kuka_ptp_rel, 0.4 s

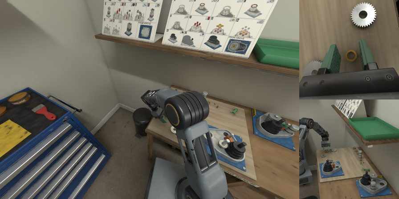R joints -40 36 96 -25 86 -26, 405 187 841, -15 -69 -71, -97 22 -1, 41. Torso joints 379. Base. Camera 18 189 1408, 67 19 -72, 28 -96 0

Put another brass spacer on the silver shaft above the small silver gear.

PTP_REL {A1 0.02, A2 0.57, A3 0.03, A4 -0.03, A5 -0.54, A6 0.23}
